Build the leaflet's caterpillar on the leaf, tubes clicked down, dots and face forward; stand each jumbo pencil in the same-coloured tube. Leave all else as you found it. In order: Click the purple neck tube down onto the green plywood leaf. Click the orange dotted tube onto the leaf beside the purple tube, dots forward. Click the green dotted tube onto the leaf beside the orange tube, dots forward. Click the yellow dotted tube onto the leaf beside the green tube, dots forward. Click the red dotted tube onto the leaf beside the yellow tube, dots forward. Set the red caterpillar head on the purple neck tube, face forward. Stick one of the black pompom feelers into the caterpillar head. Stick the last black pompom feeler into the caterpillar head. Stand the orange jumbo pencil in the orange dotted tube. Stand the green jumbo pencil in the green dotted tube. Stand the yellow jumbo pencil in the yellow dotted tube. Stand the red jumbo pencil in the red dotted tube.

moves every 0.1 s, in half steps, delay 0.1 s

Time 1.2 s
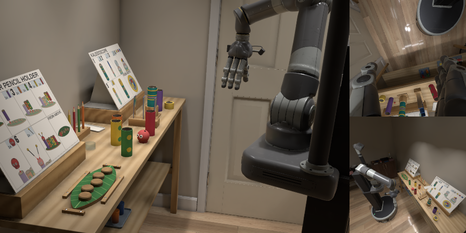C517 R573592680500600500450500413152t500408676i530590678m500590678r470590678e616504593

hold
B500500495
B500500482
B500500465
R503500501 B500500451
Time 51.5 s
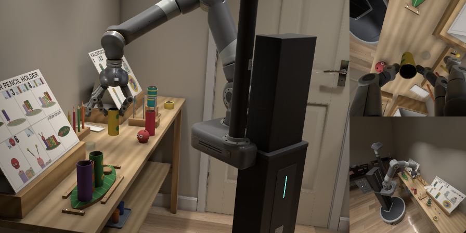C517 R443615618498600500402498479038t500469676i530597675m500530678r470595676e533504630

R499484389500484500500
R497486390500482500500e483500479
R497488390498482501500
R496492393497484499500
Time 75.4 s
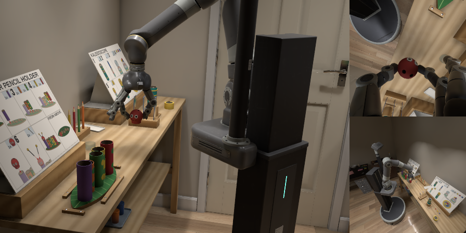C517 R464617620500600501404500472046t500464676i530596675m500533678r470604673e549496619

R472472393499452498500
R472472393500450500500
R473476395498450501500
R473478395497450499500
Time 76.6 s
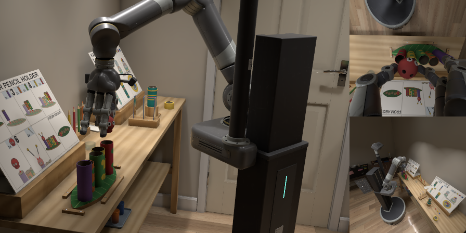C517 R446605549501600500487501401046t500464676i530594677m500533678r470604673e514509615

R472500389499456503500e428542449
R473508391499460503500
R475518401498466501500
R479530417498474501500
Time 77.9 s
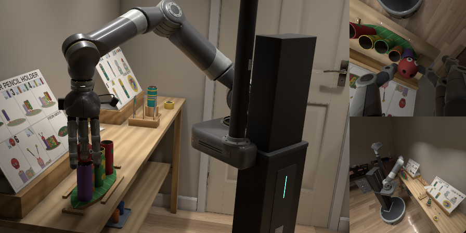C517 R438614517500600500527500404046t500465676i530594677m500533678r470604673e493524597

hold
R499498503
hold
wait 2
R502502499500498500500
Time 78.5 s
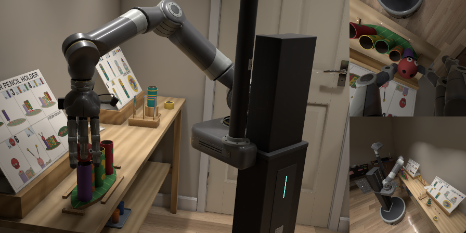C517 R438614517500600500527500404046t500465676i530594677m500533678r470604673e493524597

R501506497501498497500
R498510496500498496500
R498512496
R500510500499498498500
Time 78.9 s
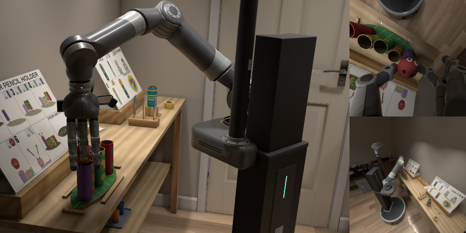C517 R438616517502600500529500404046t500465676i530594677m500533678r470604673e492526596

R502508499
R500508500
R500510500
R500510500
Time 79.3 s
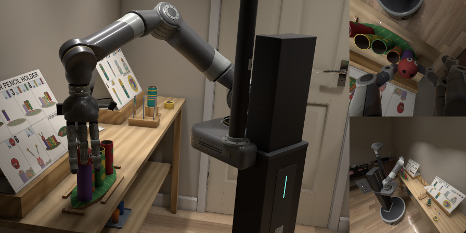C517 R438618517502600500529499404046t500465676i530594677m500533678r470604673e491527596

R500508500
R500508500
R501508502
R501506502
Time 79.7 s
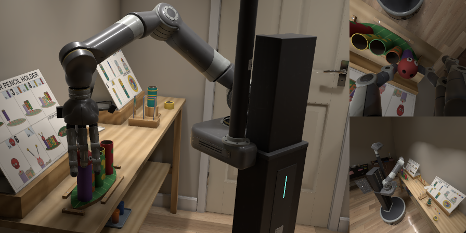C517 R438620517502600500529499404045t500465676i530594677m500533678r470604673e490527596

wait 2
R502502499t500509498m500485496r500502498
R502500499t500502500m500496500r500501500
Rt500499500m500501500
R501498502t500498500m500502500r500502499
R501494502t500497500m500503500
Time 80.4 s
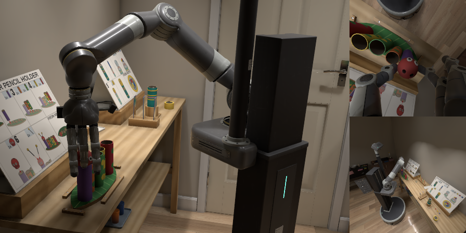C517 R438620517502600500529499404050t500463676i530594677m500536678r470604673e490527596

R500486500t500495500i500504498m500505500r500503499
R499466498t500494500i500516491m500505500r500511493e504494500
R500452500t500496500i500517491r500509494
R499454503i500516490m500502500r500513490
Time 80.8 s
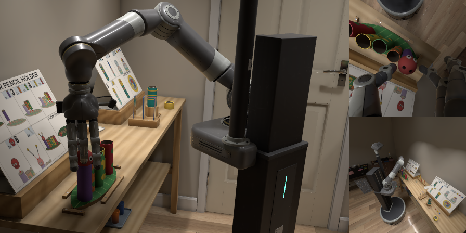C517 R438613516502600500529499404059t500458676i530606670m500541678r470611668e492525596

R500466500i500515489r500508494
R499482498i500513490r500507494
Ri500510492r500507494
hold
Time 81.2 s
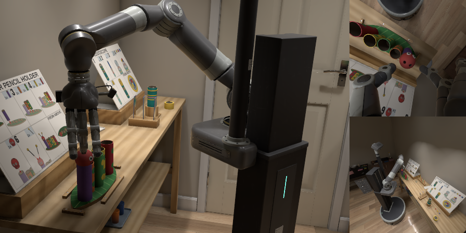C517 R438608516502600500529499404060t500457676i530622659m500541678r470621661e493524596

Ri500502498
R501496502500504500500t500504500i500502499m500495500
R500478513500516500500t500512500m500488500
R499460530503534501500m500488500
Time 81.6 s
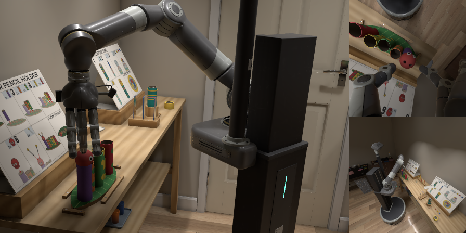C517 R437606518502600500524499403053t500460676i530625657m500537678r470624657e494523596

R502456553503552501500t500512500m500489500
R501462575503564501500t500504499i500498501m500494498
R501472584503570501500t500502500i500499500m500497500e544464543
R502480581503574501500t500503499i500499501m500494498
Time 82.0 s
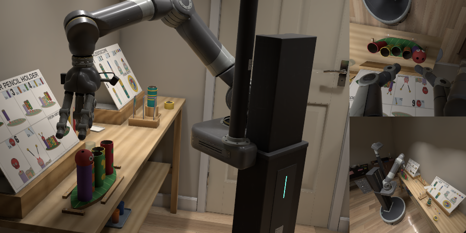C517 R438598532501600501478501403033t500470675i530623658m500526677r470624657e503515603

R503488579503576501500t500509498i500496503m500487497r500497503
R502492577504576498500t500501500i500501500m500498500r500500499
R501494575504576498500t500506499i500496503m500492498r500498502
R499498574504576498500t500498501i500503498m500507502r500502498
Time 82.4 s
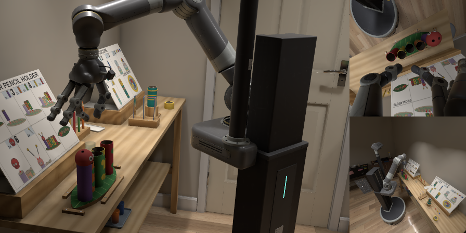C517 R438596550502600502427503432022t500474675i530624658m500520676r470623659e513508608

R500500572504576498500t500498501
R497500571504578498500m500507502r500501499e520490513
R496502569503578496500r500503497
R494504570503578496500i500502498
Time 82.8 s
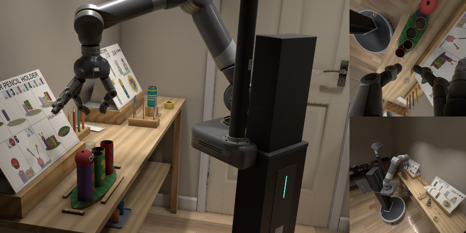C517 R437596565505600502401505486029t500473675i530623658m500525678r470622659e518505611

R492506569504578498500
R490508565501576497500
R488510566501578497500i500503497
R486510567501578497500i500503497
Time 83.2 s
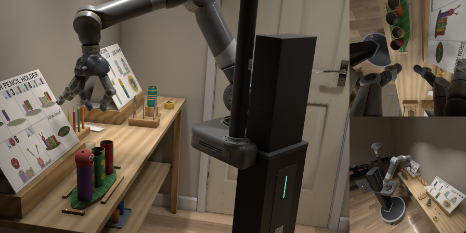C517 R435598580507600500411507545029t500473676i530622659m500525678r470622659e520505613

R485512565501578497500
R483514564500578496500
R477516563498578496500
R473518563499578498500e488512521
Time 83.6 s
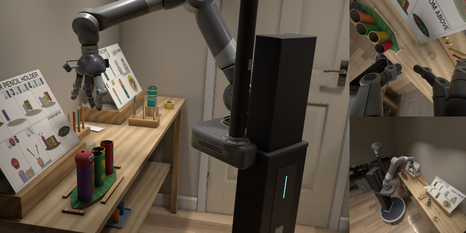C517 R431601595509599494454509588029t500473676i530622659m500525678r470622659e518506616

R470522562499576498500e485514523
R468524561499576498500e483516520
R462524554499576498500
R457526553498576501500
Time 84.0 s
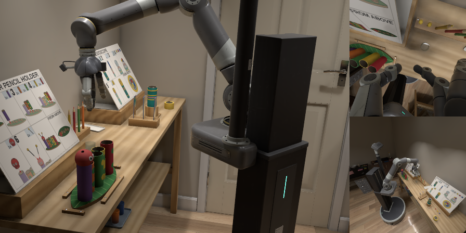C517 R423606608506599489512510599029t500473676i530622659m500525678r470622659e514510620

R452532548498576501500
R447534546498576501500
R442540540498574501500
R438544533496572502500
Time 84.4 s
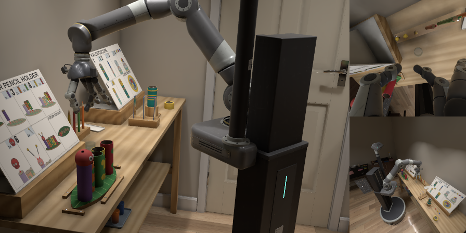C517 R411614618499599486565512575029t500473676i530622659m500525678r470622659e506516622

R439548526499566503500
R445552516499556503500
R459552507500542504500
R474546502502526504500
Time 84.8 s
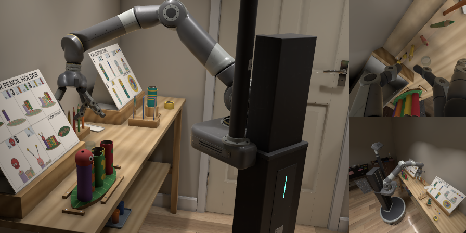C517 R399626622492599486590513541029t500473676i530622659m500525678r470622659e497524622

R487526497
R496508497501502502500
hold
hold
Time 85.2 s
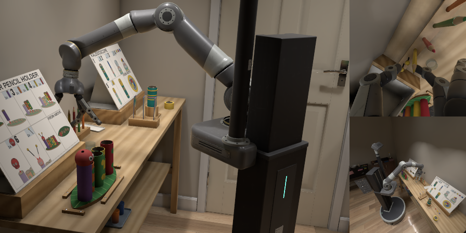C517 R398629622491599487592513536029t500473676i530622659m500525678r470622659e496525621

hold
hold
R500512496e498504510
R501524493e495508509
R499532494
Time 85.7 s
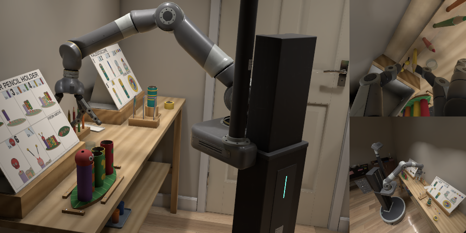C517 R398631621491599487592514536029t500473676i530622659m500525678r470622659e495526623

R498532492498500501500t500503500i500503498m500496500r500502498
R498528496t500504500
R499520498t500504500m500495500
R499512498t500504500m500495500
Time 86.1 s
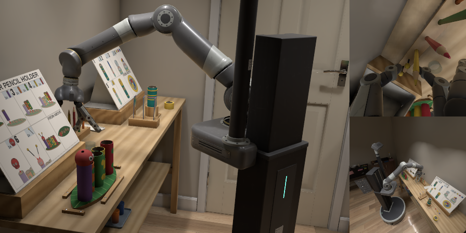C517 R397637620490599487592514536024t500475676i530624658m500522678r470622660e494529623

R499508498t500504500m500496500
Rt500504500m500495500
R500502500t500504500m500495500
Rt500504500
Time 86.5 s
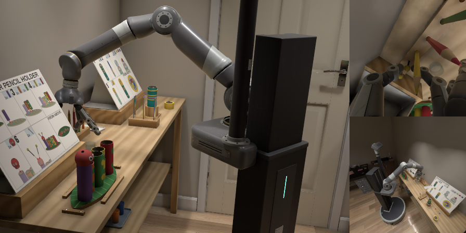C517 R397639620490599487592514536015t500479676i530624657m500517678r470621660e493529623

Rt500501500m500499499
Rt500503499i500497502m500495498r500502498
Rt500505498i500493506m500490496r500498502
R500498500t500506497i500493506m500488495r500494505
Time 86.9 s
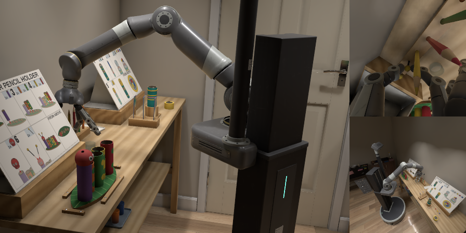C517 R397639620490599487592514536012t500480676i530622659m500516678r470620661e493529623

R500492500t500507498i500492506m500488496r500492506
R500482500t500507498i500492506r500491507
R500468500i500492506r500493505
R502456499i500492505r500493504
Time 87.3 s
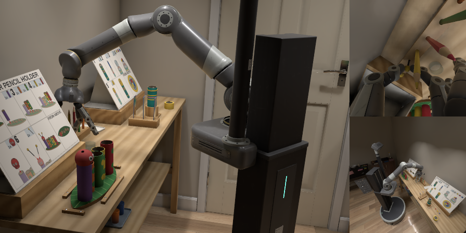C517 R397635620490599487592514536011t500481676i530613666m500515678r470612668e494528622

R513438496501496497500i500492505r500497502
R532426488503490496500i500492505r500496503
R556424474504486496500i500492505r500494503
R576430460504484494500i500492504r500497502
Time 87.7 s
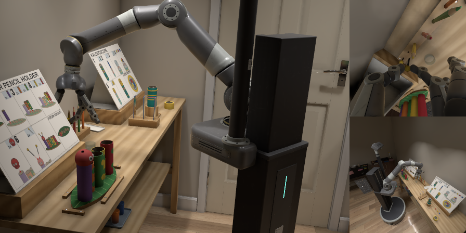C517 R404620617492599488590512542011t500481676i530603672m500515678r470606672e502519619

R583440441505480491500
R581450429506478490500i500495502r500498501
R572458415506478490500i500496502r500499500
R561460407506478490500e535474467
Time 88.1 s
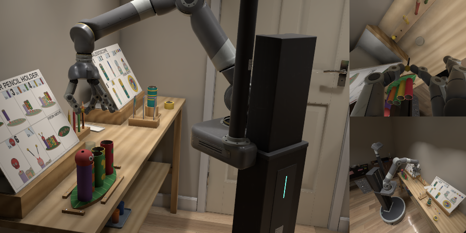C517 R421608602499600492583506556011t500481676i530596675m500515678r470602673e515507611

R550464399506476490500r500498501
R543466394508476489500r500496502
R534468389508474489500
R525468387509474491500
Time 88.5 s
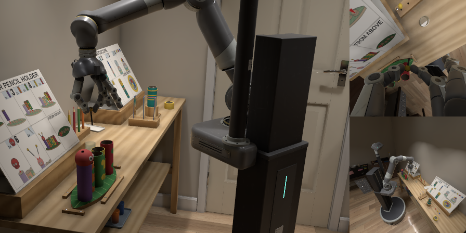C517 R431600579506600498571497570011t500481676i530594677m500515678r470600674e519504603

R517470386510476493500r500497501
R514472384508476494500
R511472383508476494500
R508474385508476494500r500497501
